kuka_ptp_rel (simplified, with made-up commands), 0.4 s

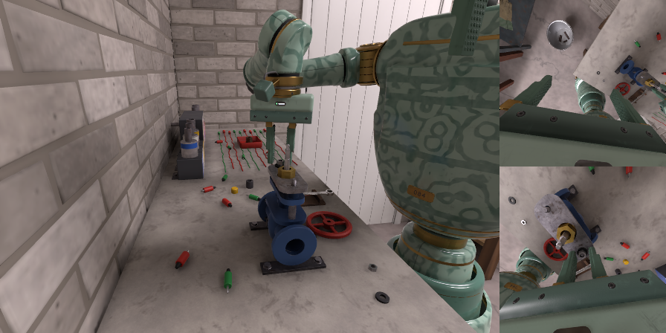R joints 91 29 -72 103 -144 133 156, 483 -111 171, 0 0 -100, 74 -68 0, 24. L joints 133 39 -99 86 162 -131 95, 513 231 356, 0 0 -100, 0 -100 0, 110. Torso joints 268. Base. Camera 771 288 334, -45 -82 -35, -88 48 0

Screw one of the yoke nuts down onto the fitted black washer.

R: PTP_REL {A1 5.22, A2 1.24, A3 -6.78, A4 0.31, A5 8.92, A6 -8.60, A7 -45.39}
L: PTP_REL {A1 -0.22, A2 0.01, A3 0.04, A4 0.04, A5 -0.20, A6 0.13, A7 -0.07}
SET_torso({t1 1.0})
